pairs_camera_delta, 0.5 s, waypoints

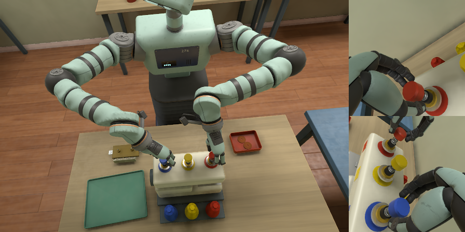R -38 146 670, 4 55 83, 89 36 -27, 33, tips 12 17 104, 20 62 106, 5 62 105. L 131 133 672, 5 54 84, -40 -76 51, 33, tips 13 -17 104, 20 -62 105, 5 -63 105. Base. Camera 903, -6 -55 -83

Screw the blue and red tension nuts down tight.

R: position x=+1 y=+2 z=+0 rotation rx=-2.4 ry=-31.0 rz=-48.7 grip=+1 thumb thumb_x=+0 thumb_y=+0 thumb_z=+0 index index_x=+0 index_y=+0 index_z=+0 middle middle_x=+0 middle_y=+0 middle_z=+0 | L: position x=+0 y=+0 z=+0 rotation rx=-3.3 ry=-31.0 rz=-48.9 grip=+1 thumb thumb_x=+0 thumb_y=+0 thumb_z=+0 index index_x=+0 index_y=-1 index_z=+0 middle middle_x=+0 middle_y=+0 middle_z=+0 | base forward=+0 left=+0 turn_left=+0.0
